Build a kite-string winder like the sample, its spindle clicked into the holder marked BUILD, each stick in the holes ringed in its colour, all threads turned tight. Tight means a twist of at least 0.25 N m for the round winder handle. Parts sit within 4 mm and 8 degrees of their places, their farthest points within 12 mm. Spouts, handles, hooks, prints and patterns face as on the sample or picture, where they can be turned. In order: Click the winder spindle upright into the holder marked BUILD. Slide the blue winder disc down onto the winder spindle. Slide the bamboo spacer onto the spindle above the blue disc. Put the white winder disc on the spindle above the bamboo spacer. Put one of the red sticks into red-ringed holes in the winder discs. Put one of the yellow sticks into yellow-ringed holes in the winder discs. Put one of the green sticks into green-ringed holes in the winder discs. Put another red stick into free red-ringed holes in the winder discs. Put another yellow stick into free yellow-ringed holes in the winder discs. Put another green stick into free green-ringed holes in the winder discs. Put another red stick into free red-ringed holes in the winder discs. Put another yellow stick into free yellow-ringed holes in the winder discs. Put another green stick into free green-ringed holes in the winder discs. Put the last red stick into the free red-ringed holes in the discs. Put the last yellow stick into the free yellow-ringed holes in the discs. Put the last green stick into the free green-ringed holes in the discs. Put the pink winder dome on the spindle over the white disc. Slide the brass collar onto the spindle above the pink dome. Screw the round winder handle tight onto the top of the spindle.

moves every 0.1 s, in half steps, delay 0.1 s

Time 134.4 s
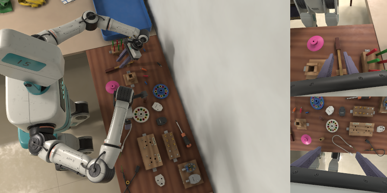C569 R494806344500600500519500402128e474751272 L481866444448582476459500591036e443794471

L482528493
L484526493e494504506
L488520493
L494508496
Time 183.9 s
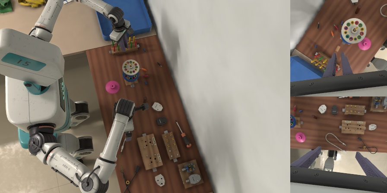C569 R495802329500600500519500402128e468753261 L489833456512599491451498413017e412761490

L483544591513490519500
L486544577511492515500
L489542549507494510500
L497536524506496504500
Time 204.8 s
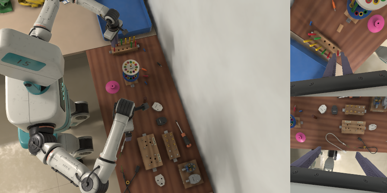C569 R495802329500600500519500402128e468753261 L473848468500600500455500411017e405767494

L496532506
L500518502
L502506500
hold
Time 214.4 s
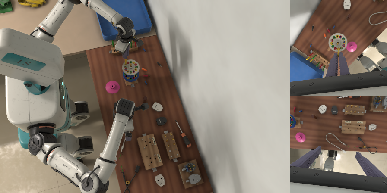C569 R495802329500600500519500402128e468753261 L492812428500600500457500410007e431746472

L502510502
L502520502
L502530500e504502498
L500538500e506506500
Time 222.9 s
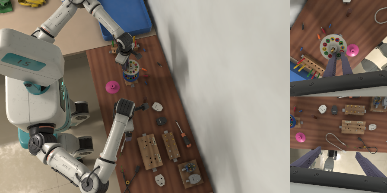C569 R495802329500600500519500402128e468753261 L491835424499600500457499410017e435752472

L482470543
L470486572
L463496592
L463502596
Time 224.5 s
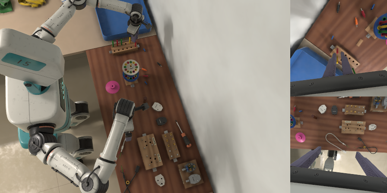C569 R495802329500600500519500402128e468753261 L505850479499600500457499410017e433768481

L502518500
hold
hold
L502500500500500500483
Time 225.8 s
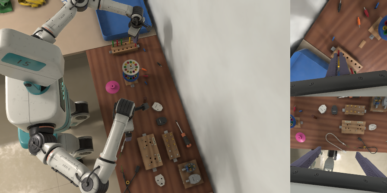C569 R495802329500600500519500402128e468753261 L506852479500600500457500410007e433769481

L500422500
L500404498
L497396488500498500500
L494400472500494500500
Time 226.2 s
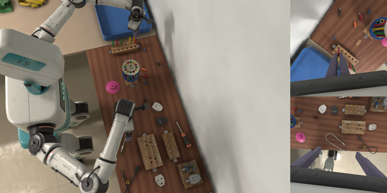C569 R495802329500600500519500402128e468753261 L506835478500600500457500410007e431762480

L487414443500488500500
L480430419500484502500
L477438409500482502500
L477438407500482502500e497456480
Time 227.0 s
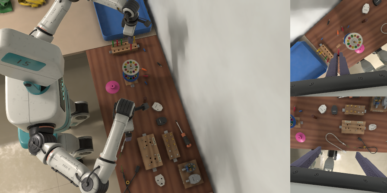C569 R495802329500600500519500402128e468752261 L497802442500600500481500402007e429742472

L478468401500480500500
L477496403498480500500
L484532427498484500500
L491560453498488502500e513504491
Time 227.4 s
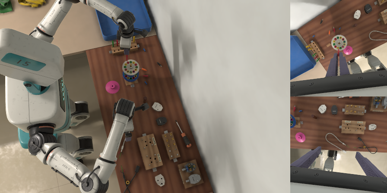C569 R495802329500600500519500402128e468752261 L493799424500600500493500400007e431738467

L495564478
L498550492
L500528500500500498500
hold
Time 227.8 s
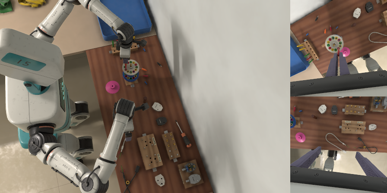C569 R495802329500600500519500402128e468752261 L492811420499600500497500400007e433740466

hold
hold
L500512502
L500528502
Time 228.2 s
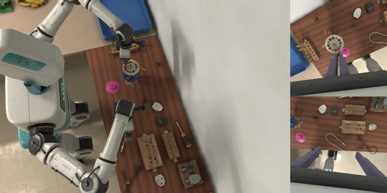C569 R495802329500600500519500402128e468752261 L492812420500600500497500400007e433740466

L500548502
L500562500
L500576500
L500578500
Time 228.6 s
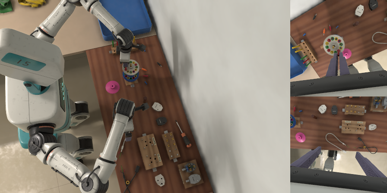C569 R495802329500600500519500402128e468752261 L492823420500600500497500400007e435744467

L500562500
L500538500500500500510e506510498
L500518500e502500496
L500504498
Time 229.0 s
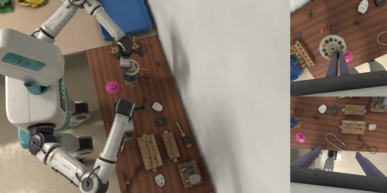C569 R495802329500600500519500402128e468753261 L492835420500600500497500400008e438748468

hold
hold
hold
L496480508
L489464517500502500500
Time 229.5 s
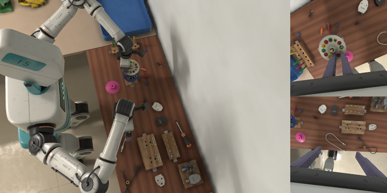C569 R495802329500600500519500402128e468753261 L492835420500600500497500400017e438748468

L473472547500508500500
L456488576500514500500
L447498593500516500500
L446500599500516500500
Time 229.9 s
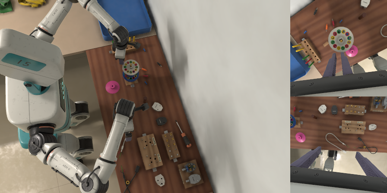C569 R495802329500600500519500402128e468753261 L483829435501600500488500401017e424749480

L458508602500516502500e425528554
L474516605500518502500e439540545
L500526602502518502500e462548534
L524536600502518500500e489538517
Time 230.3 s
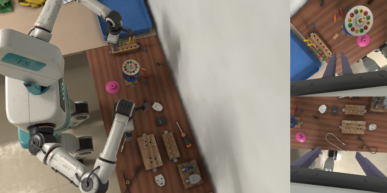C569 R495802329500600500519500402128e468753261 L478832454500600499477499403017e412755488

L545544591502518500500
L557546583502518500500
L562546578502516500500
L562544574500514500500
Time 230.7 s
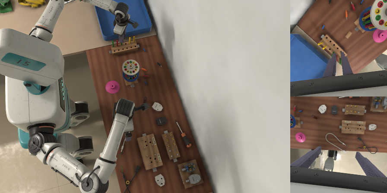C569 R495802329500600500519500402128e468752261 L487841474499600499464499407017e414762490

L549542557500512498500
L534538538502508498500
L519534519502504498500
L510530505
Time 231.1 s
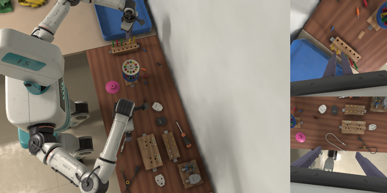C569 R495802329500600500519500402128e468752261 L496851485499600499457499410017e424768487

L504520500
hold
hold
L500498498500500500483
hold
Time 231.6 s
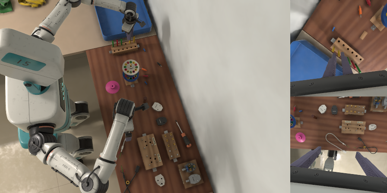C569 R495802329500600500519500402128e468752261 L497853485500600500457500410017e424769487

L500500500
hold
hold
hold
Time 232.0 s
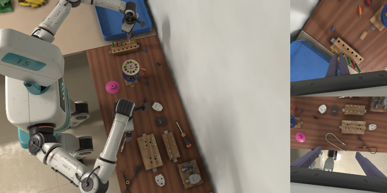C569 R495802329500600500519500402128e468752261 L497853485500600500457500410007e424769487

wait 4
L498502498
hold
hold
hold
L498480500
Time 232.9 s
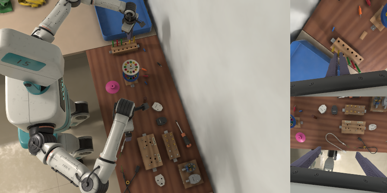C569 R495802329500600500519500402128e468752261 L497853485500600500457500410007e424769487

L498456500
L502426500e492466496
L502406498
L501396488500498500500
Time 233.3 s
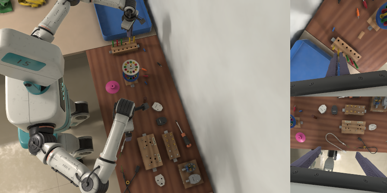C569 R495802329500600500519500402128e468753261 L497842485500600500457500410007e422763486

L499400476500492500500
L499416446500478500500
L499436418500468502500
L497444406500464502500
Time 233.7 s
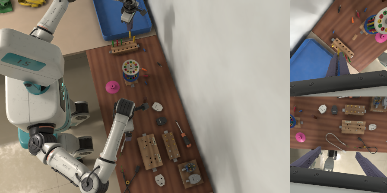C569 R495802329500600500519500402128e468753261 L496822477500600500468500405007e422755484

L497444406500464500500e511458475
L497444406500464500500
L497444404500464500500
L499444404498462500500
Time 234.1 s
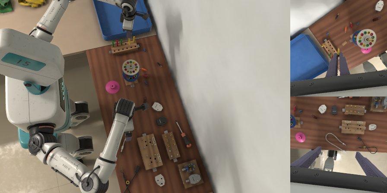C569 R495802329500600500519500402128e468752261 L496810456500600501494501400007e425746478

L499446406498462500500
L497450406498462500500e521458451
L497460406500462502500e519460449
L497484408500462500500e523470453
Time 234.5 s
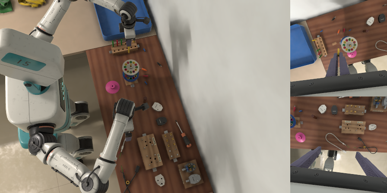C569 R495802329500600500519500402128e468753261 L495798435500600500523500403007e429737467

L499512414498464500500e522482461
L500542434498472500500
L498562458498480500500
L499562480
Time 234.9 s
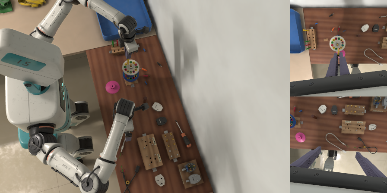C569 R495802329500600500519500402128e468753261 L495803418500600501545501411007e434736461

L500546492
L500526498500500500500
hold
hold
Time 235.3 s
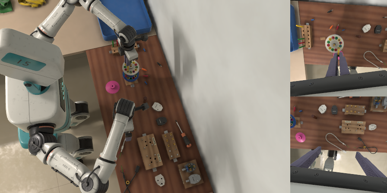C569 R495802329500600500519500402128e468753261 L495811417500600500547500412007e435738462

hold
hold
hold
L502498502
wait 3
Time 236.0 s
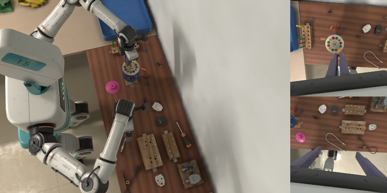C569 R495802329500600500519500402128e468753261 L495811417500600500547500412007e435738462

L500510498498500502500
L500520498496500504500
L500530500
L500538500
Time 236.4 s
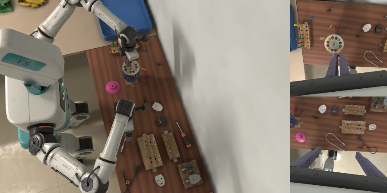C569 R495802329500600500519500402128e468753261 L495814417498600498547499412007e436739462

L500554500
L500568502
L500568500
L500558500
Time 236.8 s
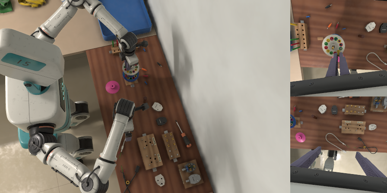C569 R495802329500600500519500402128e468753261 L495828417498600498547499412007e439745464

L500542500e506510500
L500526500500500498510
L500512500
L500504500
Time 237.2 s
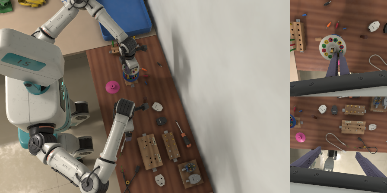C569 R495802329500600500519500402128e468753261 L495835417499600498547499412007e440747464

hold
hold
hold
hold
L494480504502502500500
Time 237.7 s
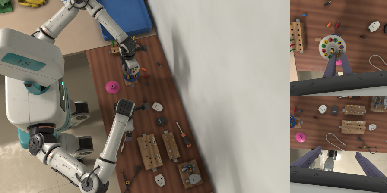C569 R495802329500600500519500402128e468753261 L495835417499600498547499412017e440747464

L481464509502504498500
L451470523502512496500
L418488541502520498500
L401498549500526500500
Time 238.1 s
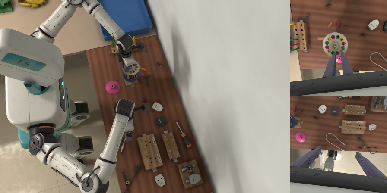C569 R495802329500600500519500402128e468753261 L488830420501600500541500409017e431744471

L397500548500528502500
L397500550500528502500
L399500552500528502500e406542567
L406506561502530502500e404558563
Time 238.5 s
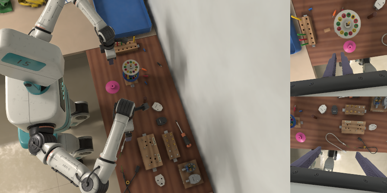C569 R495802329500600500519500402128e468753261 L465829431501600499522499402017e411749487

L424512570502534502500e407576555
L467522582502536502500e430576538
L513532591502534502500
L549536591502532504500
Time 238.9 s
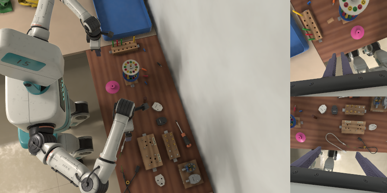C569 R495802329500600500519500402128e468753261 L454833447501600500496500400017e395764496

L567536584500530502500
L576536580502528500500
L576536580502526500500
L576536578502526498500
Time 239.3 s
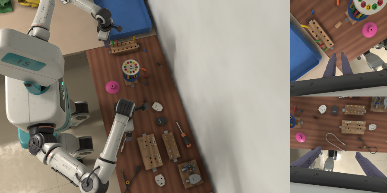C569 R495802329500600500519500402128e468752261 L466840463500600499477499403017e399766495

L574536574502526498500
L559534559502520498500
L542532542500514498500
L523532523
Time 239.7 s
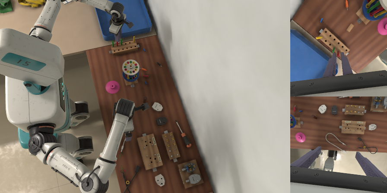C569 R495802329500600500519500402128e468752261 L481848479499600500459499409017e410767493

L510532509502502498500
L502522500
hold
hold
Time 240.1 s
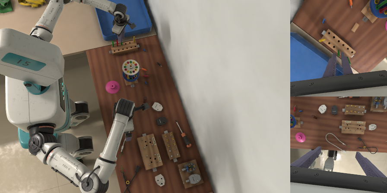C569 R495802329500600500519500402128e468752261 L483854481500600500457500410017e411769493

L502500502500500500483
hold
L500500500
hold
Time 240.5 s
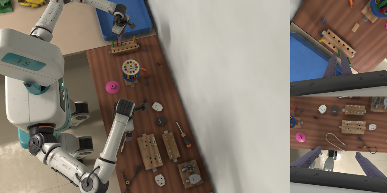C569 R495802329500600500519500402128e468752261 L484854481500600500457500410008e411769493

hold
hold
L500478500
L500456500
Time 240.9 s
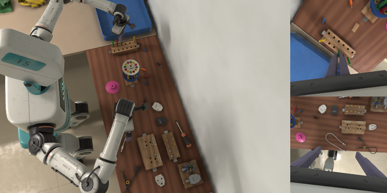C569 R495802329500600500519500402128e468752261 L483852481500600500457500410007e411768493

L500428500
L500410498
L502400492500502500500
L505400480500504500500
